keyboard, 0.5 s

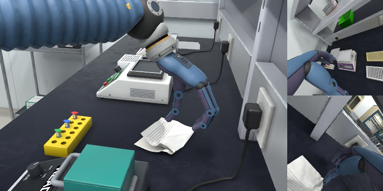R 95 282 523, 0 100 1, 91 1 -41, 51, tips 15 9 144, 23 75 142, 6 75 142, -11 76 138. L -122 -1 1250, 0 100 0, -82 0 -57, 116, tips 15 27 139, 23 -111 142, 6 -111 142, -10 -112 137. Camera 373, 1 40 92, 100 -2 0

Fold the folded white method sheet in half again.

R> f3 w9 e19 z18 thumb 0 -5 0 index 0 4 0 middle 0 4 0 ring 0 4 0
